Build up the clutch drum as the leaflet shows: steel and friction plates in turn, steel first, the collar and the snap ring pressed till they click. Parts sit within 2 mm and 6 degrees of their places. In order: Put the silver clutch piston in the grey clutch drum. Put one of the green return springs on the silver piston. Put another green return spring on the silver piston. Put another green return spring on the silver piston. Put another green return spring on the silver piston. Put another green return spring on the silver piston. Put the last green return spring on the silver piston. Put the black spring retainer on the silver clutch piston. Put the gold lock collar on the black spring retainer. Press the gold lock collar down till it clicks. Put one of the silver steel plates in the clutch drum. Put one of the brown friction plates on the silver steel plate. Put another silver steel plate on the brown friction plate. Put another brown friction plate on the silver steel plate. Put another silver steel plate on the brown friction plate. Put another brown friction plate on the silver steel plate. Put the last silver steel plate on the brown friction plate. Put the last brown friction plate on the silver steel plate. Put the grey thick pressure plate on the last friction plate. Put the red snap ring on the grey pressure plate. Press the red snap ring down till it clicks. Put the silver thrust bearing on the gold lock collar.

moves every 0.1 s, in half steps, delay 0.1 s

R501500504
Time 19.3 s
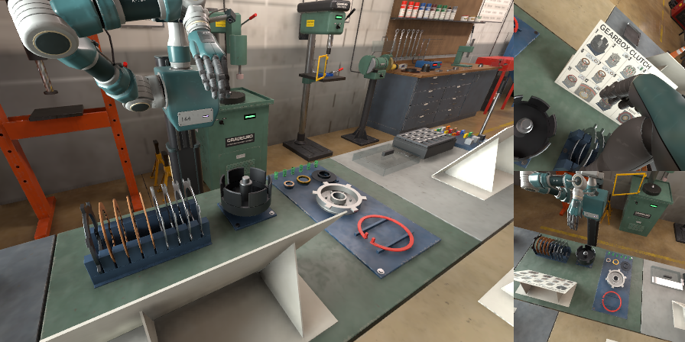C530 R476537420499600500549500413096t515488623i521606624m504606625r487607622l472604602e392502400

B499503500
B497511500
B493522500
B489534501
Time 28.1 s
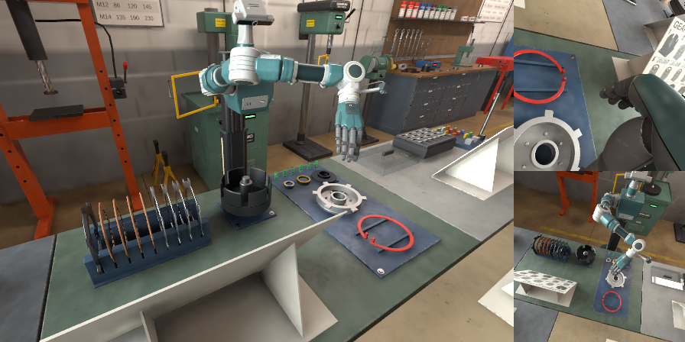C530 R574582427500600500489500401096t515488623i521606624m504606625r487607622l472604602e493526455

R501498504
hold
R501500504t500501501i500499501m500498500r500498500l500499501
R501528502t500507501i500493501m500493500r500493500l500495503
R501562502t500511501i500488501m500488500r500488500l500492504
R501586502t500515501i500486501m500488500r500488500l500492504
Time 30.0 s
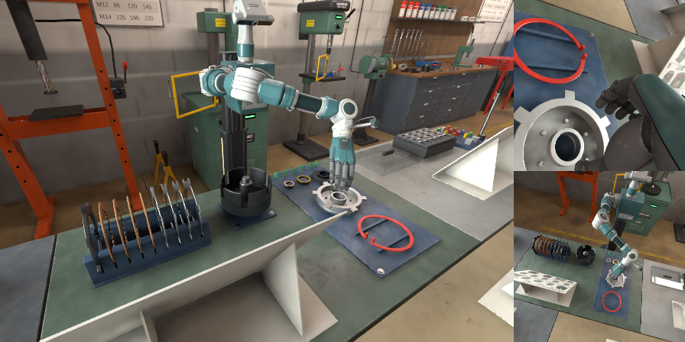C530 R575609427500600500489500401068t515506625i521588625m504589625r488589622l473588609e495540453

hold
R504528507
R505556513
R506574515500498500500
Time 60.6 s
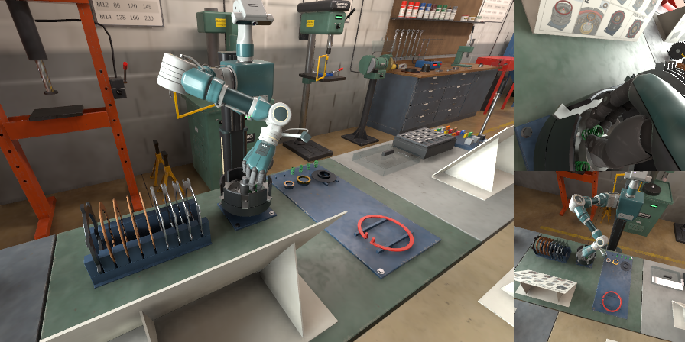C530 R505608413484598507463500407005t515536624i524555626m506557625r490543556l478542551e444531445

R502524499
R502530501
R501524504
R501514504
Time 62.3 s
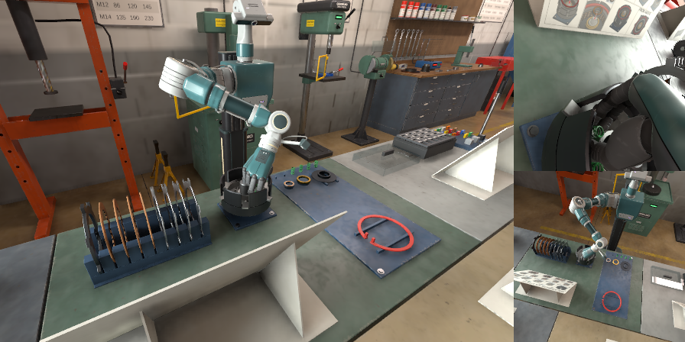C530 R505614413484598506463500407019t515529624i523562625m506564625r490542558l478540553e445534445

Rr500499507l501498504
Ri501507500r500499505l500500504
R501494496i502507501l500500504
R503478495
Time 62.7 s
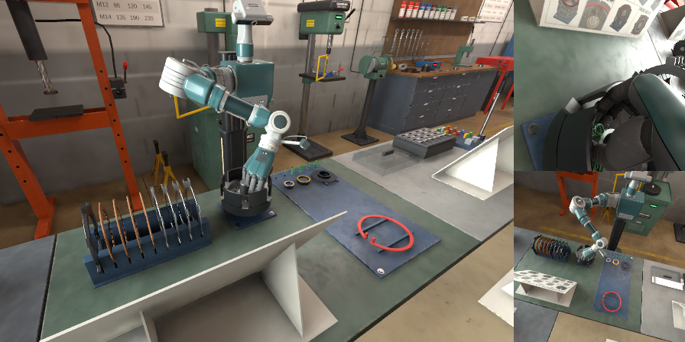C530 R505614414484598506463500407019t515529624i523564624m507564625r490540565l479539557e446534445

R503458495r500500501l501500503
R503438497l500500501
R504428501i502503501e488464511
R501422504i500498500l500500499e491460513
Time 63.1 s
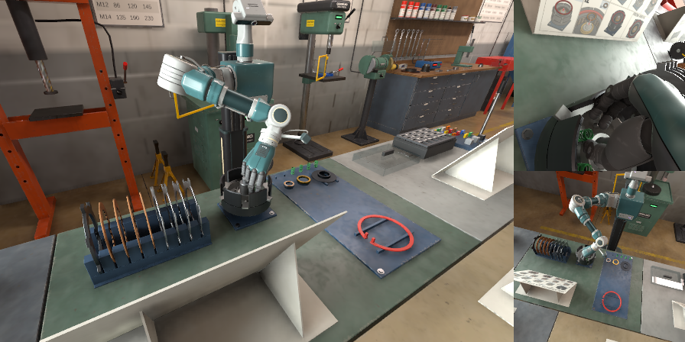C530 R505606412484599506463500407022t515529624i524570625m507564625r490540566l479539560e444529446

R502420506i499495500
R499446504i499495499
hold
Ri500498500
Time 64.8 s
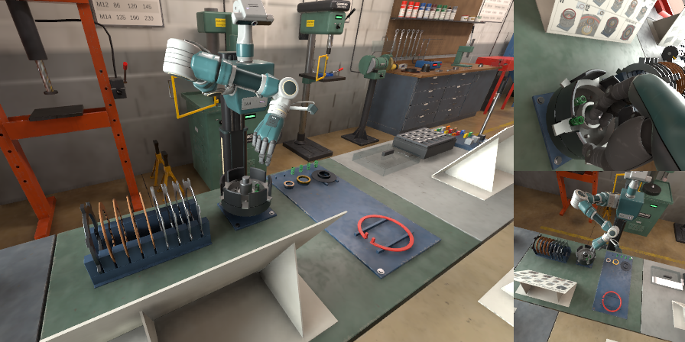C530 R515594439483599505469499405027t515525624i524568625m507568625r490540566l479539560e451522448

R550520597502496499500e573492504
R553526594500496500500e588478514
R556534589500496500500e598486518
R558542586500496500500e599510516
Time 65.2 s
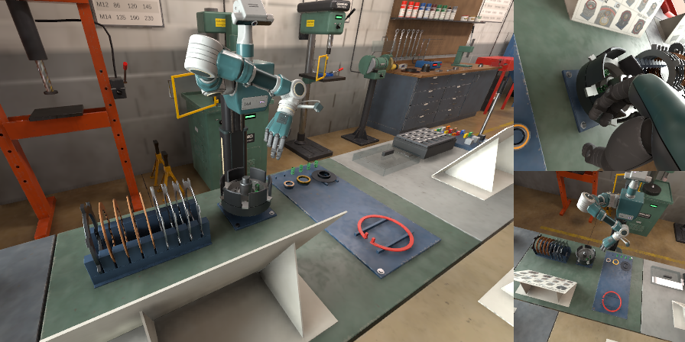C530 R524599456483599504471499404027t515525624i524568625m507568625r490540566l479539560e469519450

R559550584502496499500e597528514
R560552579502496499500
R560550579500496500500
R555548577500496500500
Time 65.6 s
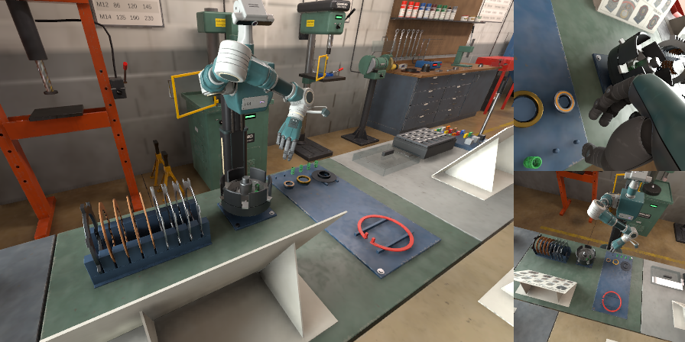C530 R536609472483598504474500403027t515525624i524568625m507568625r490540566l479539560e489525454

R536530553
R514512521
R501500502
hold
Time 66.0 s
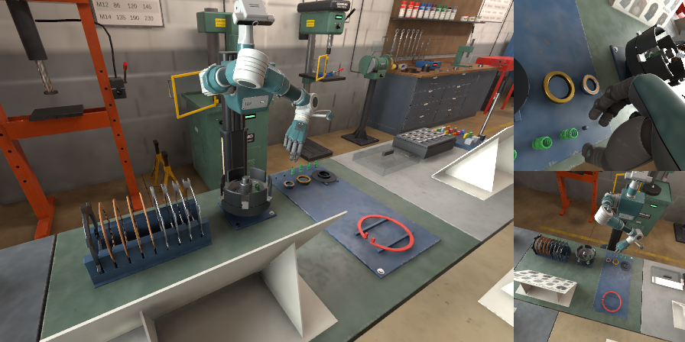C530 R541613478483598504475500403027t515525624i524568625m507568625r490540566l479539560e497529457

hold
hold
R501500502
R500500500
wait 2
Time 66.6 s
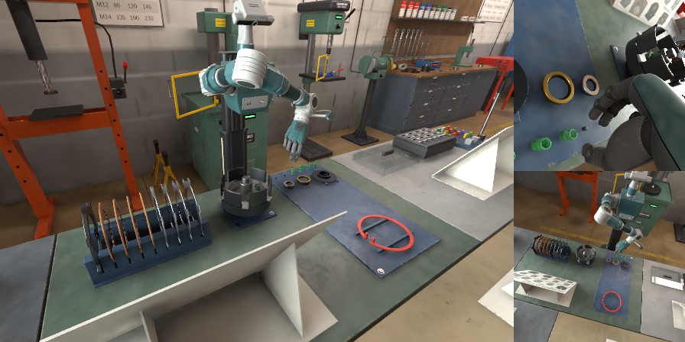C530 R541613478483598504475500403027t515525624i524568625m507568625r490540566l479539560e497529457

hold
R501522502
R501544502
R501552504
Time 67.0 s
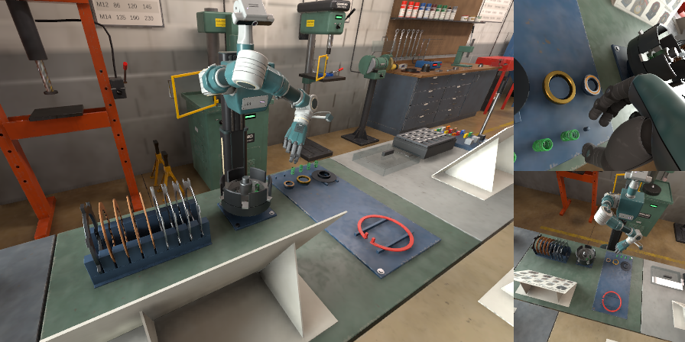C530 R541618478483598505475500403027t515525624i524568625m507568625r490540566l479539560e498531456

R502544501
R501536504
R501528502
R501514502
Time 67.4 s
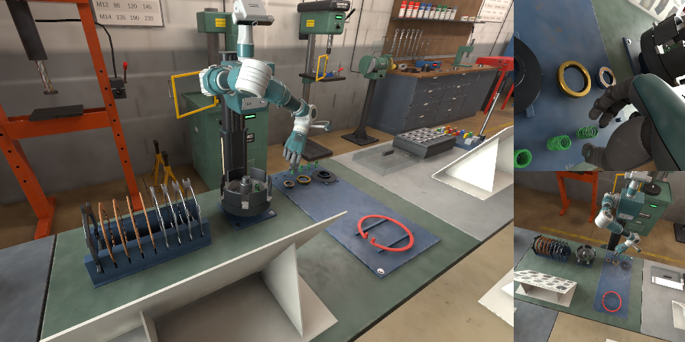C530 R541626478483598505475500403027t515525624i524568625m507568625r490540566l479539560e500536457

R501504502
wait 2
Rt500506500i500495500m500496500
hold
Rt500506500i500495500m500496500
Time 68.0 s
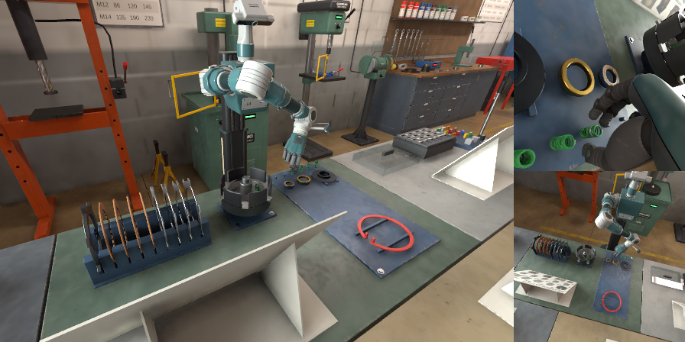C530 R541626478483598505475500403020t515529624i524565626m507565625r490540566l479539560e500537457

Rt500505500i500494500m500496500
Rt500504500i500495500m500496500
Rt500504500i500494500m500496500
Rt500505500i500494500m500495500
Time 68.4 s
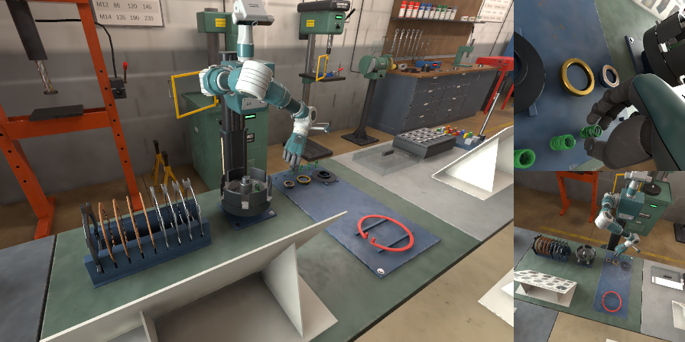C530 R541626478483598505475500403011t515534625i524559626m507561625r490540566l479539560e500537457

Rt501500500i499499500
Rm500498500
Rt501506498i499496498r500500499
R501500502t501512497i499493498m499498499r500500497l500500498
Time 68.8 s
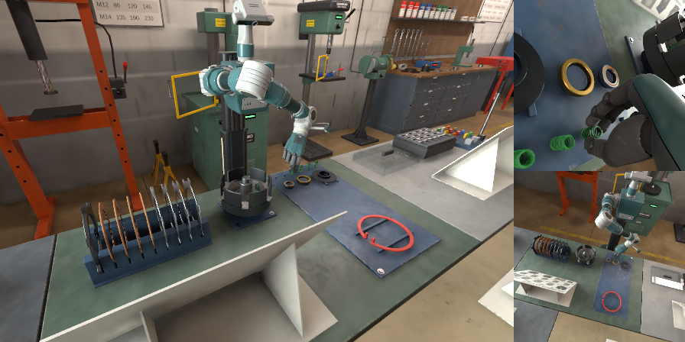C530 R541626478483598505475500403010t515533625i524558626m507558625r490540566l479539560e500537457

Rt500511497l501500497
Rm500497498r500500497
Rr500500497l501501497
Rm500496498r500500497
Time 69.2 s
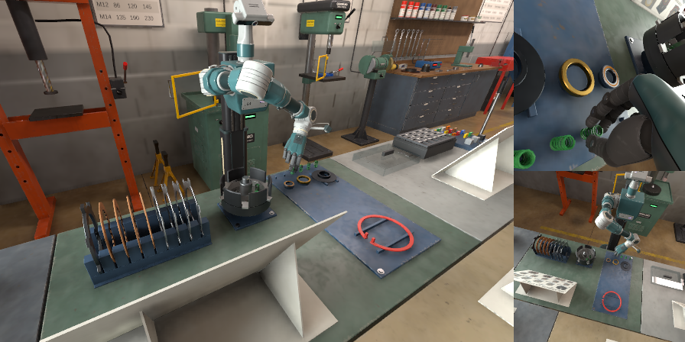C530 R541626478483598505475500403006t514536624i524556626m506559625r490540563l479539557e500537457

Rt502508497r500500497l500500498
Rr500500497l500500498
Rt503509497l500500498
Rr500501497l500501498
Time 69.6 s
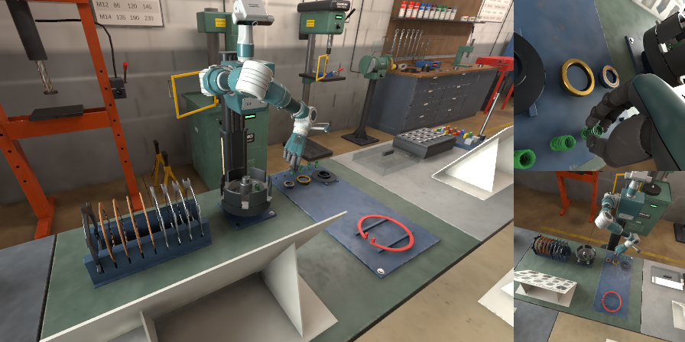C530 R541626478483598505475500403006t514536624i524556626m506559625r490540559l479540554e500537457

R499488502i499494498l500501498
R498466501
R488448487500508500500m500495498r499501499l500501499
R470444464500520500500t502510497l500501499
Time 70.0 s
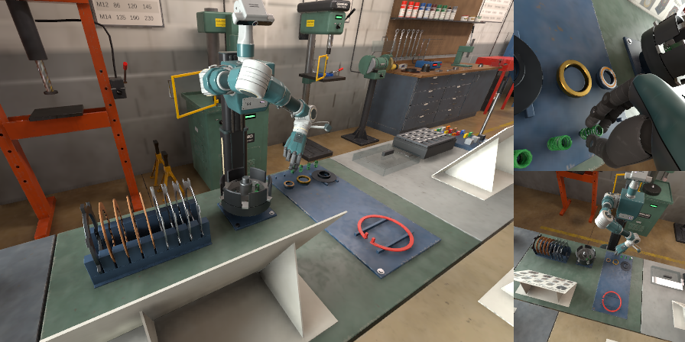C530 R541622477483599504475500403006t514536624i524556626m506558625r490541557l478541552e498533456

R454444444500530500500r499502499
R445444430500536500500
R442442426500540500500i498494498e418458480
R442440426500540500500e426442494
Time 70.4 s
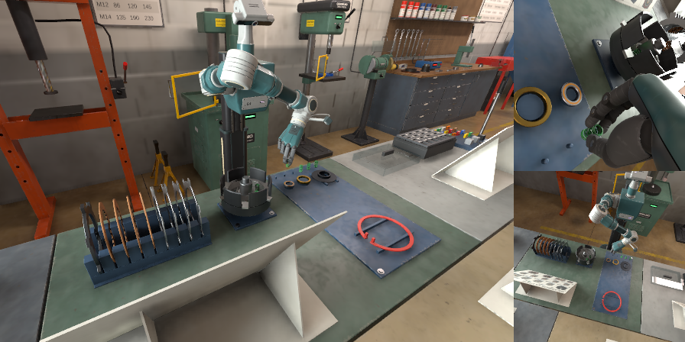C530 R531611465485599508454500411005t514536624i525556626m506558625r490543556l478542551e482526451

R444440428501540502500e430446500
R444442426501540502500e429464498
R443450422500540500500
R442456418500538500500
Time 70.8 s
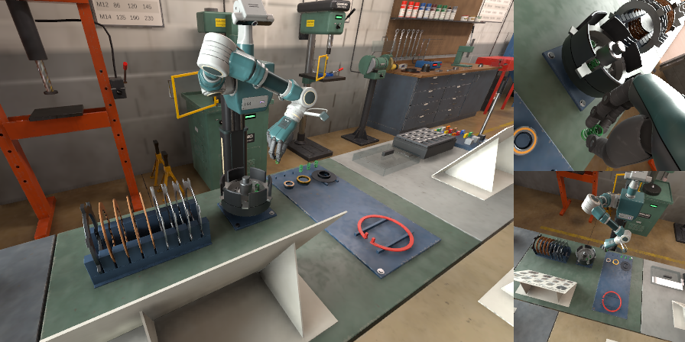C530 R520599450488598513431501428005t514536624i524556626m506558625r490543556l478542551e467517450

R443466416501538502500
R444476413499538502500
R447484408498538501500
R447492406498538501500
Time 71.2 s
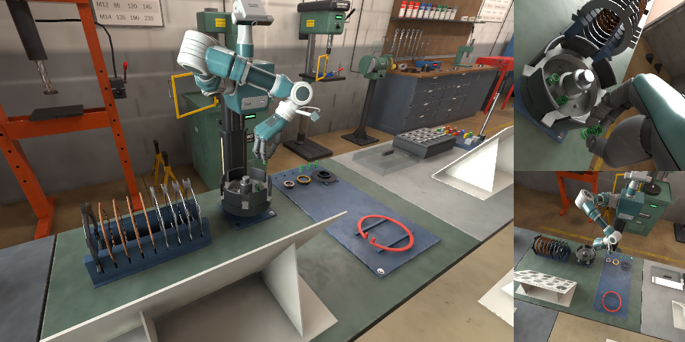C530 R508593431491598515414500449005t514536624i524556626m506558625r490543556l478542551e457518449

R447500408498536501500
R453506413498532501500e496518493
R461518430498526501500
R475538453498518501500
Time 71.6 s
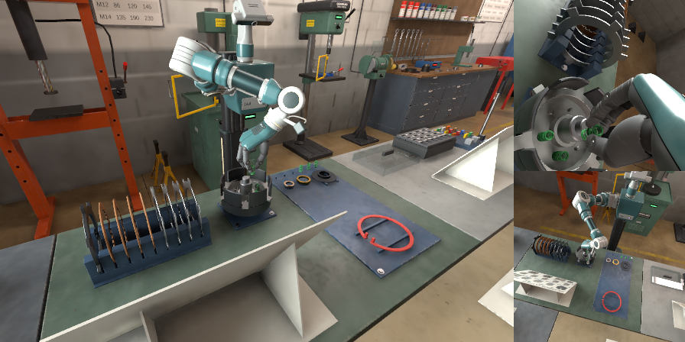C530 R498594411496598517403500474005t514536624i524556626m506558625r490543556l478542551e454522447

R486560477498510501500
R496572493498504501500
R498560501e505542488
R501532504
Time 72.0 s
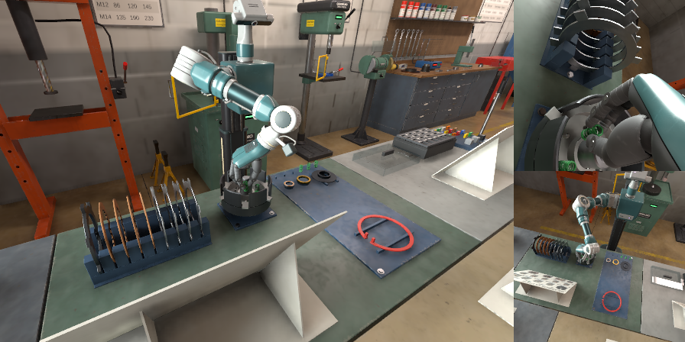C530 R496606407496598517402500478005t514536624i524556626m506558625r490543556l478542551e456530445

hold
hold
hold
hold
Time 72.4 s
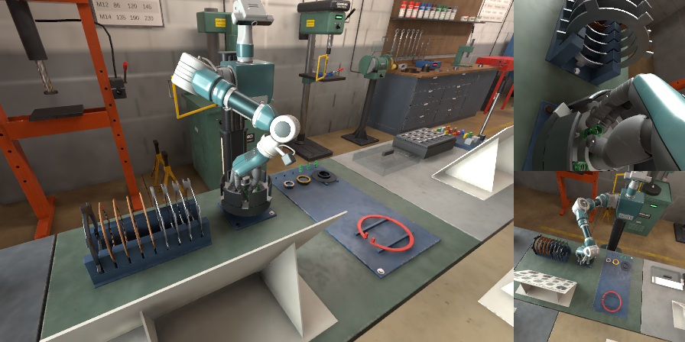C530 R496608407496599517402500478005t514536624i524556626m506558625r490543556l478542551e456531445

R500512500
R499524498
R500528500
R501522502
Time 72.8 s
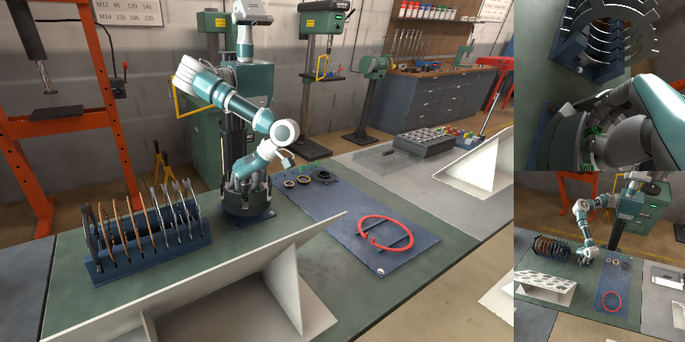C530 R496612407496599517402500478005t514536624i524556626m506558625r490543556l478542551e456533444

R501516502
hold
hold
hold
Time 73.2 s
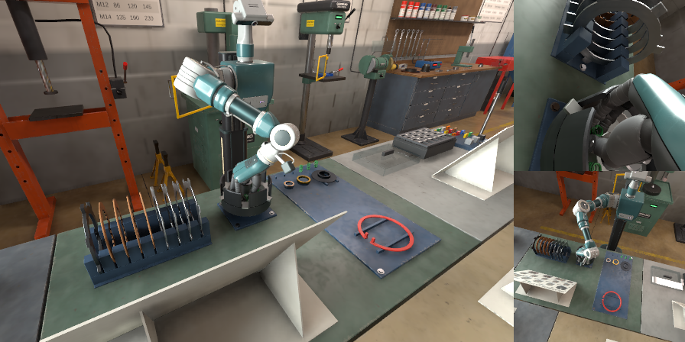C530 R496614407496599516402500478005t514536624i524556626m506558625r490543556l478542551e457534444

Rt501505499i499497499m500498499
Rt500501500i500501500m500499500
Rt500499500m500501500
Rt500499500i500502500m500502500
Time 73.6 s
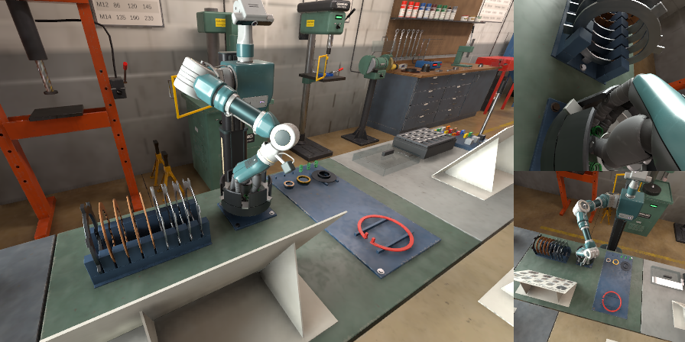C530 R496614407496599516402500478008t513534624i523556626m506559625r490543556l478542551e457534444

Rt501498500i500503500m500503500
Rt501498499i500504500m500503500
Rt501495499i501511500m500506500r500500503l500499503
Rt501497500i501512500r500499504
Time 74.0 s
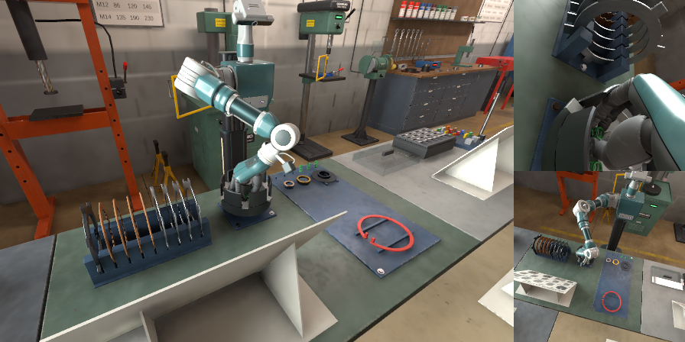C530 R496614407496599516402500478013t514532624i523557625m506562625r490543556l478542551e457534444

Ri501512500m500502500r500498507l501498506
Ri501510500l500499503
Ri502509501r500500503l500500503
Rr500500502l500500502
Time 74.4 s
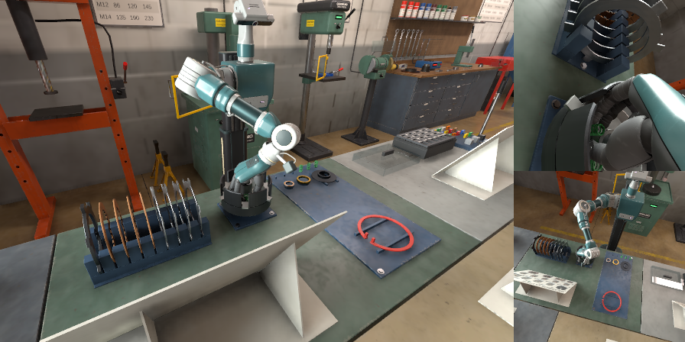C530 R497614408496599516402499478019t515530624i522564624m506565625r490541563l478540556e457534444

R492488494i503508502r500500502
R492470494
R494448493r500500502l501500501
R497432495i503505501
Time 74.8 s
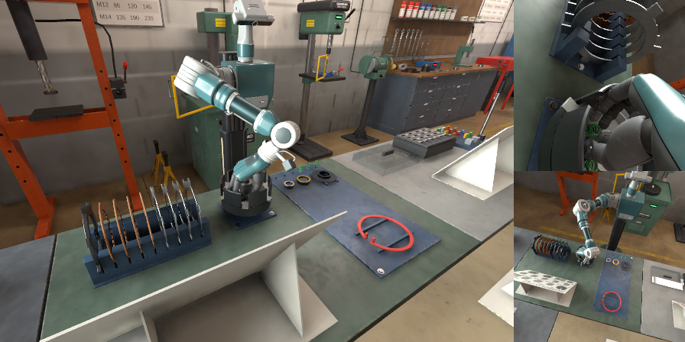C530 R496608407496599516402500479022t515530624i524569626m506564625r490541565l478540558e456532445

R498426501
R501418504502500499500i501500500l500499501
R503432505i499495499
R503462505i498494499
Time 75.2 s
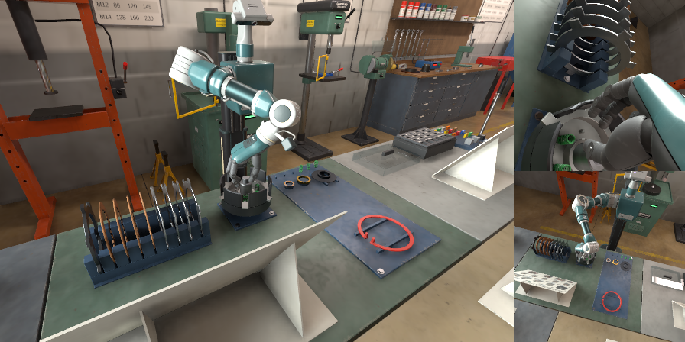C530 R495595406497599517402500479022t515530624i526569626m506564625r490541566l478539559e454526446

R501490504
hold
hold
R516500529500486500500t500496500i500503500m500504500
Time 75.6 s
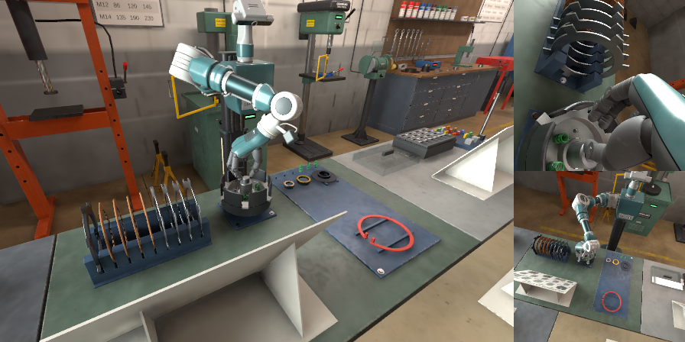C530 R496593406496598517402500478020t515530624i524565625m506564625r490541566l478539560e454525446

R531498554500470500500
R540498566498462501500t500496500i500503500
R540498566500464500500e508480506
R539500564500464500500
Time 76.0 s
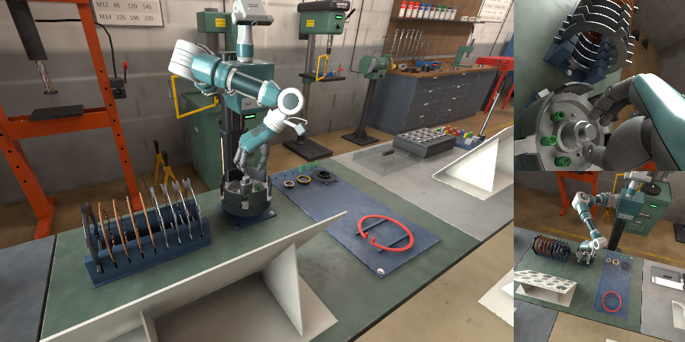C530 R503593419492598515411500454028t515525624i524568625m506568625r490541566l478539560e454522448

R539498564500464500500
R539500564500462500500
R540498566500462500500
R543500571500462500500
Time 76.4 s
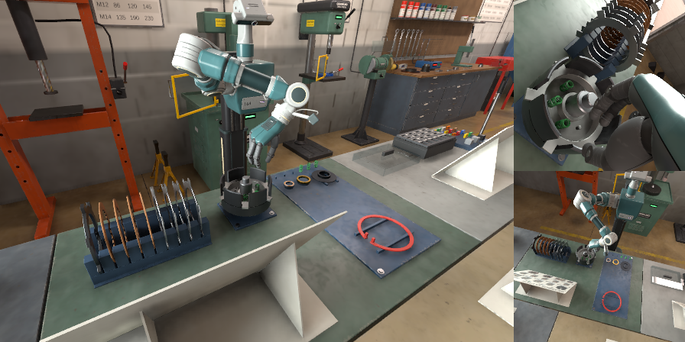C530 R510594430489599513424500435028t515525624i524568625m506568625r490541566l478539560e457519449

R546502573500462500500
R548508574500462500500
R550512572502462499500
R549518570502464499500e548496508
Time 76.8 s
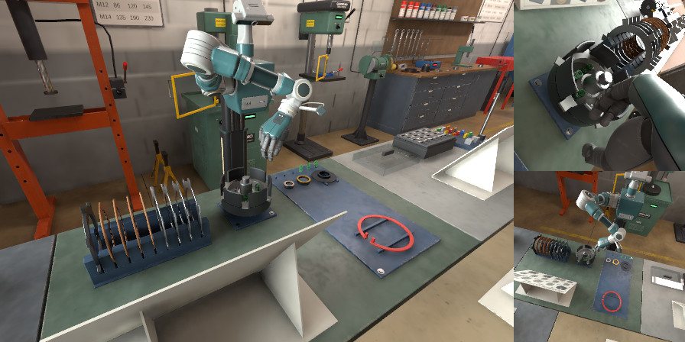C530 R519595445486599509445500417028t515525624i524568625m506568625r490541566l478539560e464517450

R549520570500468500500
R551524569500470500500
R553530569500470500500
R557536570500470500500
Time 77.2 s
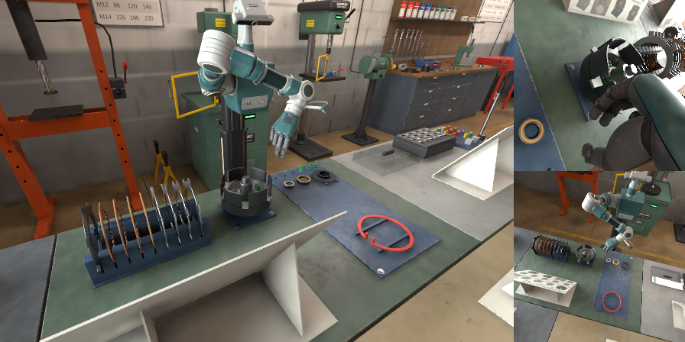C530 R529600458484598506465500406028t515525624i524568625m506568625r490541566l478539560e476518452

R563540575500470500500
R564540578500468500500
R564540578500468500500
R564540578500468500500
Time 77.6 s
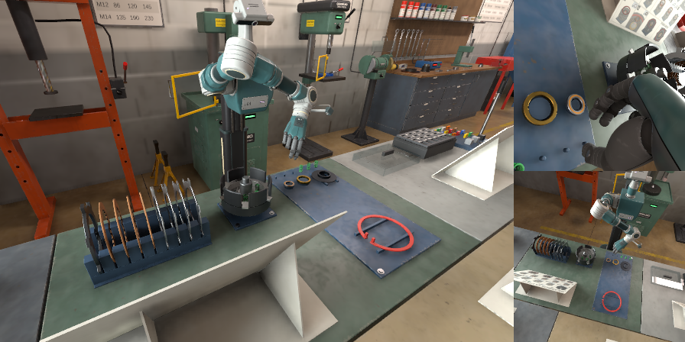C530 R542608473482598502487500401028t515525624i524568625m506568625r490541566l478539560e493523457

R560538573499470498500
R537526548499480498500e541530516
R513510519
hold
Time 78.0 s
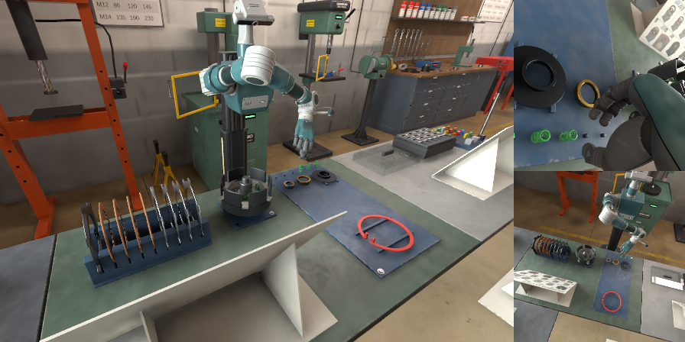C530 R550614483483598499501500400028t515525624i524568625m506568625r490541566l478539560e503528461

hold
hold
hold
R502532501e500546485
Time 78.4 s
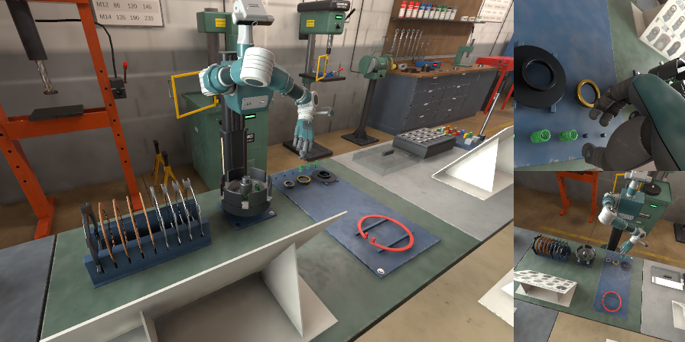C530 R550614483483599500501500400028t515525624i524568625m506568625r490541566l478539560e503528461

R502564501e505588480
R501570502e504592483
R501548502500500500500e499558490
R499524504
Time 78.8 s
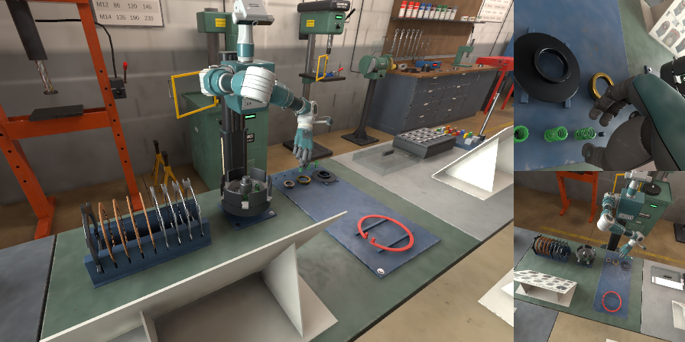C530 R550625483483599500501500400028t515525624i524568625m506568625r490541566l478539560e503543458

hold
hold
hold
Rt500504500i500498500m500498500
Rt500506500i500495500m500496500
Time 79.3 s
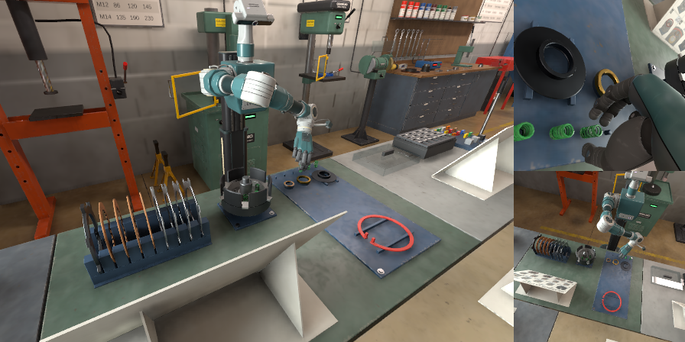C530 R550626483483599500501500400028t515525624i524568625m506568625r490541566l478539560e503544458

Rm500496500
Rt500505500i500495500m500496500
Rt500504500i500495500m500496500
Rt500504500i500495500m500496500
